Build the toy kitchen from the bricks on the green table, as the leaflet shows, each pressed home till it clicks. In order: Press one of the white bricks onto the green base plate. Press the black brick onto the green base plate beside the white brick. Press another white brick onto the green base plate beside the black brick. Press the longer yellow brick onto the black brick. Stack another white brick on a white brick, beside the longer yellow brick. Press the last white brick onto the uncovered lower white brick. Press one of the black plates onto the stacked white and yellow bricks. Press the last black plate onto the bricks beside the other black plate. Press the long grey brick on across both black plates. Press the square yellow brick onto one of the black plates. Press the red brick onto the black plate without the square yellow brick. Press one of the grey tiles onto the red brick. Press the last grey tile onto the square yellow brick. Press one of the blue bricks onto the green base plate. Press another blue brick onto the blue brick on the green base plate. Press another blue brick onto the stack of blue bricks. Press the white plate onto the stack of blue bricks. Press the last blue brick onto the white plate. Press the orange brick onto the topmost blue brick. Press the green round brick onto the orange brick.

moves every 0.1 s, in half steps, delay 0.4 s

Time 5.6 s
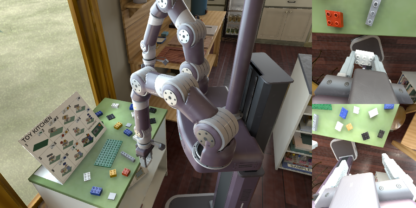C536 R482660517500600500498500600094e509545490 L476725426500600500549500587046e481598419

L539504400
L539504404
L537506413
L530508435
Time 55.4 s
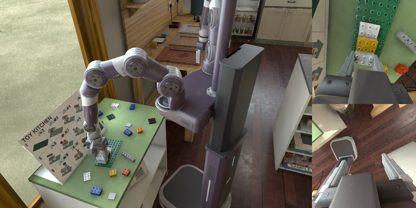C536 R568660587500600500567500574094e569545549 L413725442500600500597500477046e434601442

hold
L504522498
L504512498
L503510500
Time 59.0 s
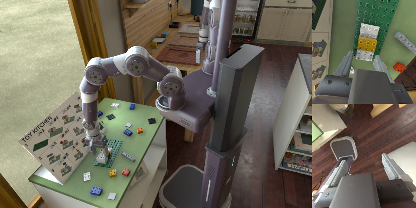C536 R568660587500600500567499574094e569545549 L411719444500600500597500477057e435596445

hold
hold
hold
hold
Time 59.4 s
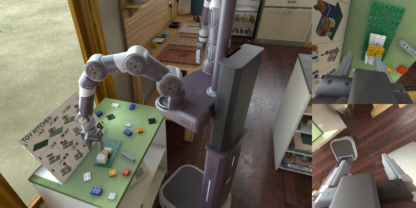C536 R568660587500600500567500574094e569545549 L405717451500600500597500477057e434596449

hold
L503498500
L504500501
hold
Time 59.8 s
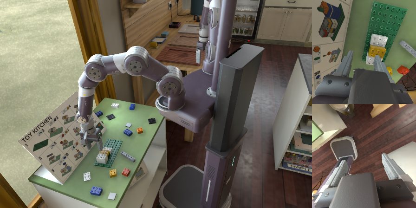C536 R568660587500600500567500574094e569545549 L404717451500600500597500477057e434596449

L503498500
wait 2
B499497495
B497489481
B494480463
B492473450
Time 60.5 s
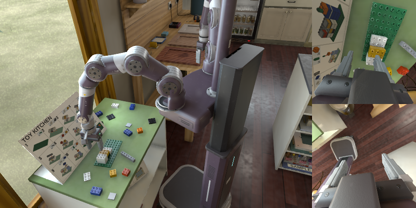C536 R568660587500600500567500574094e569545549 L405717451500600500597500477057e434596449

B491470447
B492473452
B494481466
B498492484
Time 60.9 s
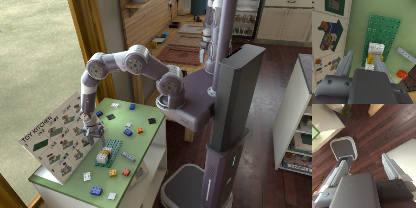C536 R582660587501600501573499568094e584545550 L409718466500600500595500470057e440596465

B503497487
B510495473
B516490456
B519487448
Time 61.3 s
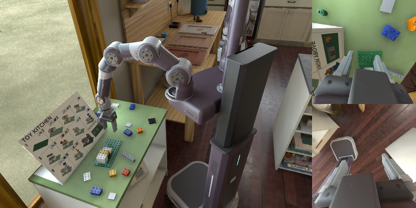C536 R607661589500600500581500559094e599545551 L420716488499600499591500458057e447596480

B518486448
B515489456
B510493473
hold
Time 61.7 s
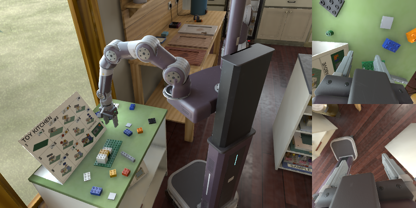C536 R616660588501600501586499551094e608545553 L420718508500600500586500449057e448596501

hold
hold
hold
hold
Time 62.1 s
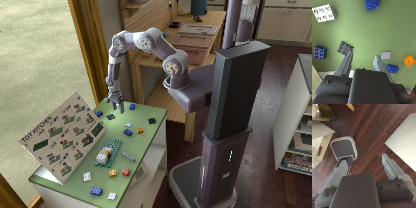C536 R630661590500600500591500541094e615545554 L426717532500600499580500440057e451596517

hold
hold
hold
L494502511500496500500
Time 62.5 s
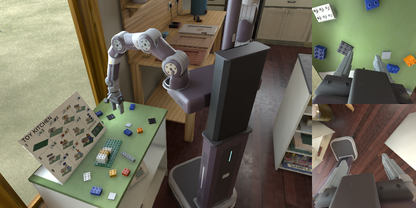C536 R629660589500600500591499541094e615545554 L425717530500600500580500440057e451596517

L487506530500490500500
L478512556500482500500
L471516573500476500505
L467518582500472500500
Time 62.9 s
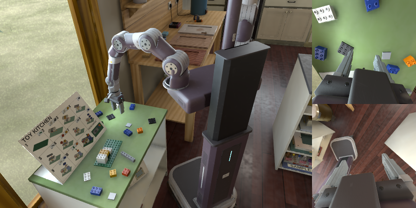C536 R629660589500600500591500541094e615545554 L425717531500600500580500441057e451597517

L467518585502468501500
L472516581502470501500
L476514572502476501500
L482510554502484501500
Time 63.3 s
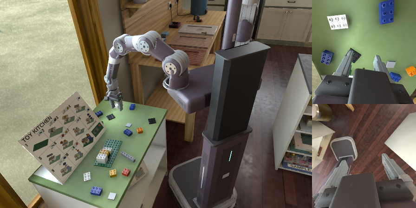C536 R629660590500600500591500541094e615545554 L420721544500600499588499453062e452606525

L491506536502490501500
L495502516
hold
hold
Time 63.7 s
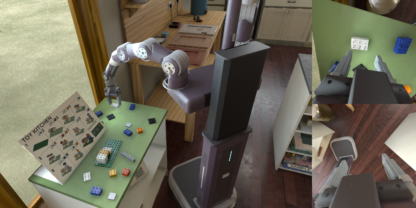C536 R629660590500600500591500541094e615545554 L414724561501600499596499472062e453620531

L501498498
L503500500
L502510501
L500522500500502500500
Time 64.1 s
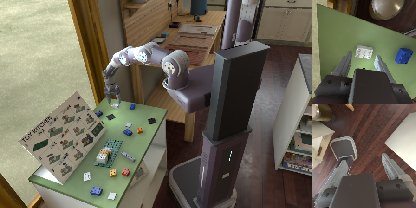C536 R629660589500600500591500541094e615545554 L413725565500600500597500475062e454622532

L500524500
L501520498
L501514498502500501500
L502512497
L501508498
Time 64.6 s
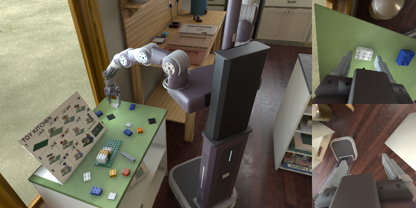C536 R629660590500600500591500541094e615545554 L413729565500600499597499474062e454628532

L501504498
hold
hold
L500498500500500500460
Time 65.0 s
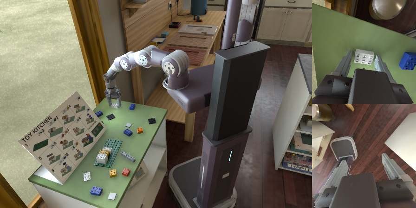C536 R629660589500600500591500541094e615545554 L413732565500600500597500474062e454630531

L501498498500500500460
L501498498500500500460
L501498498500500500490
L502494497500500500490
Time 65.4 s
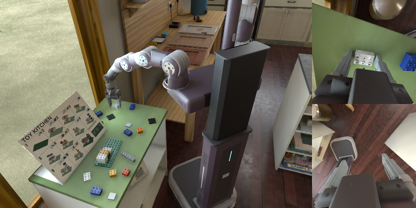C536 R629660590500600500591500541094e615545554 L413733565500600500597500474057e455631531

L502488494500500500490
L504482478
L508480452
L512478424
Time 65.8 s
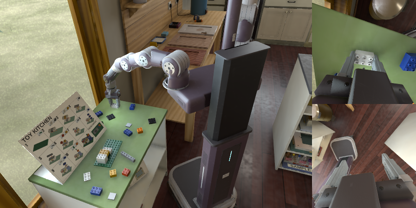C536 R629660589500600500591500541094e615545554 L413733565500600500597500474046e455631531

L516476405
L517474396500498500500
L517474393
L515476392
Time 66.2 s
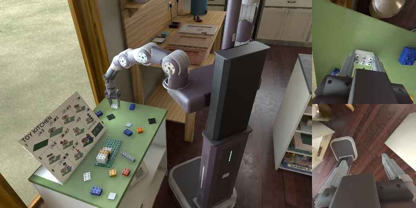C536 R629660590500600500591500541094e615545554 L414729558500600500597500474046e452619528

L514478391
L511478391498498499500
L511478391
L508482392
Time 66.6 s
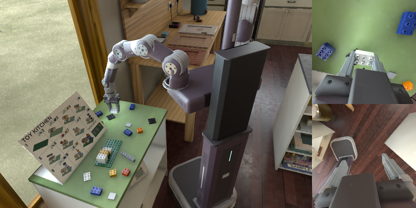C536 R629660589500600500591500541094e615545554 L417724535499600501597501475046e448605516

L506484390
L505488389
L500490388498498499500
L496494388
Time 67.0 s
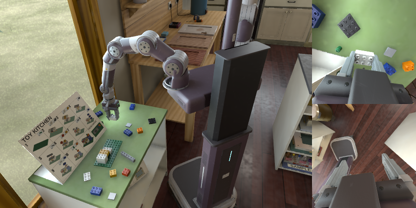C536 R629660589500600500591500541094e615545554 L419720515500600501597501476046e446599505

L495498389
L492500392
L491504398499500502500
L491508414
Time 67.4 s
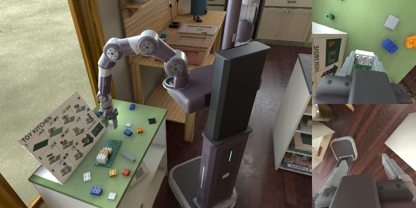C536 R629660589500600500591500541094e615545554 L419717491500600501597500477046e445595488

L494510438
R502500501 L496506465
L498502486
hold
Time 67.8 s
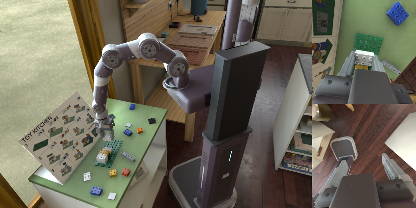C536 R629660589500600500591500541094e615545554 L418718465500600501597500477046e445597468

L500498500
hold
hold
L500506500
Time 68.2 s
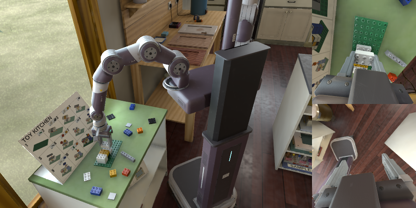C536 R629660589500600500591499541094e615545554 L417719458500600501597500477046e445598465

L497512500498498499500
L498514499
L501516498
L501514498
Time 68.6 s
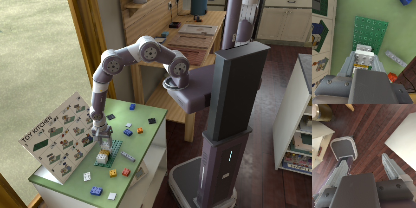C536 R629660589500600500591499541094e615545554 L417720458500600501597500477046e445599465

L501512498
L500510497
L501512498
L504520501
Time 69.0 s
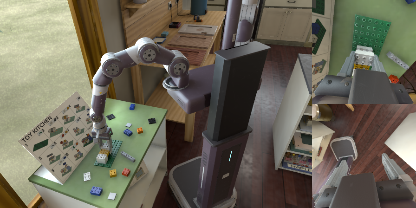C536 R629660589500600500591499541094e615545554 L416724458501600500597499478046e444603465

L504526501
L506526502
hold
L503514502
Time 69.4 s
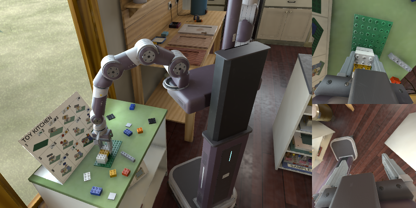C536 R629660589500600500591500541094e615545554 L416726458500600500597500478046e444605465

L503504502
L502502501
hold
hold
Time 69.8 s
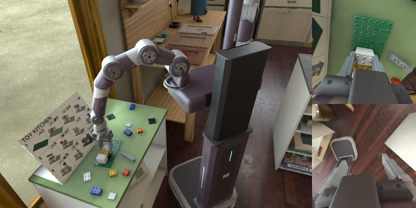C536 R630660589500600500591500541094e615545555 L416726458500600500597500478046e444606465

L502502501500500500511
hold
hold
hold
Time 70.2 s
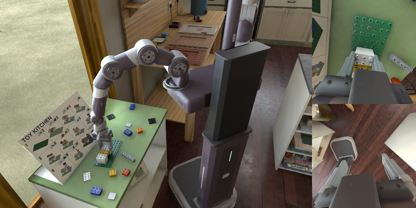C536 R629660589500600500591500541094e615545554 L416726458500600500597500478046e444605465

L503488500
L503472500
L502468504
L503476510
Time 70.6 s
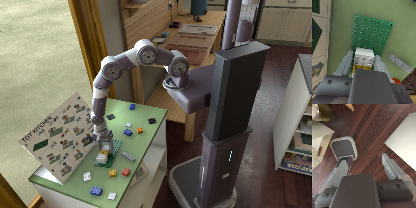C536 R629660589500600500591499541094e615545554 L416727458500600500597500478057e444606465

L504484528500494500500
L505490554500488500500
L507496578500482500505
L508496593500476500500
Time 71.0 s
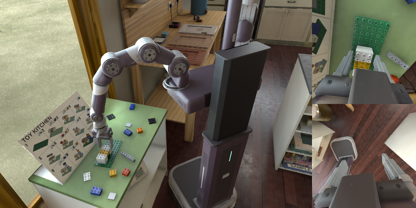C536 R629660589500600500591499541094e615545554 L416722459500600500597500478057e445602465

L509496602501470498500
L508498603503468500500
L505500601502468501500
L502504601500466500500
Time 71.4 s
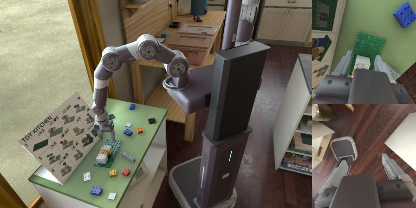C536 R629660589500600500591499541094e615545554 L418720475500600499600500491062e444598477

L497506602500466500500
L489506602502468501500
L485508601503468500500
L476510599503468500500
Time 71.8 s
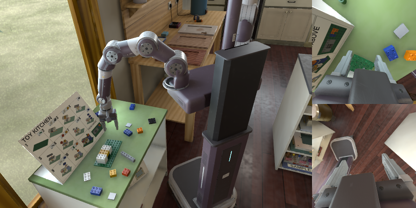C536 R629660589500600500591499541094e615545554 L419721497500600499599500516062e444598494

L471510593502472501500
L470508585502476501500
L472508569502482501500
L480508547503488500500
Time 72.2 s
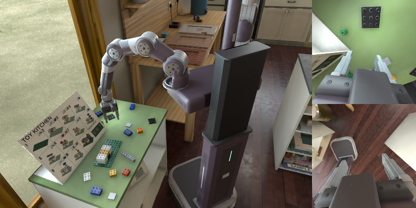C536 R629660590500600500591499541094e615545554 L415723519500600499592500540062e446603508

L488504526503492500500
hold
hold
hold
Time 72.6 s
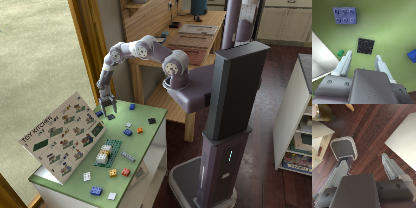C536 R629660590500600500591500541094e615545554 L410725534500600499586500552062e446610516

L500510500500502503500
L500524500500504503500
L501530498
L501528498
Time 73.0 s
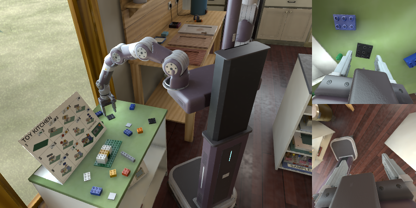C536 R629660589500600500591500541094e615545554 L409725536500600500584500554062e446612517

L501522498
L501516498500500500500
L500508500
hold
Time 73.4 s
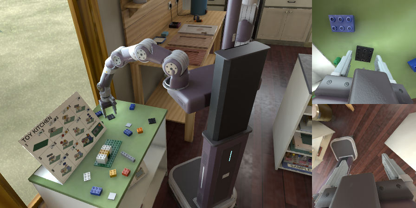C536 R629660590500600500591500541094e615545554 L409731536500600500585500552062e446616517

L501498498
L501498498500500500460
L501498498500500500460
L501498498500500500460
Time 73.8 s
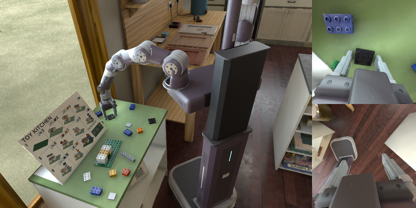C536 R629660590500600500591500541094e615545554 L409734536500600500585500553062e446621517

L501498498500500500490
L501498498500500500490
L502492497500502500490
L506484489
L513478465500506500500
L521476441500514500500
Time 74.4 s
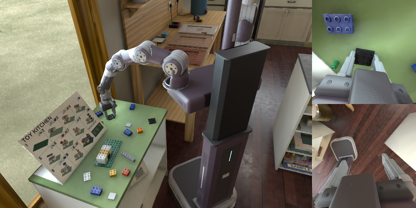C536 R629660590500600500591500541094e615545554 L409734536500600500585500553047e446621517

L526474417500520500500
L527474403500524500500
L525474396500528500500
L520476395498530499500
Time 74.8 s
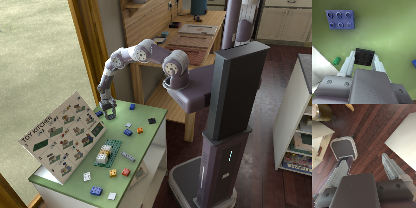C536 R629660590500600500591499541094e615545554 L410731531499600500587501549047e446614513

L513476395498530499500
L507478393498532499500
L500480393498532499500
L495482392498532499500
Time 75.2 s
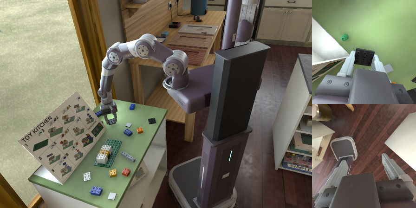C536 R629660589500600500591500541094e615545554 L415725510499600501595501531047e444603500

L492486392500530500500
L491490391499530502500
L491492391497528500500
L492496392498526499500
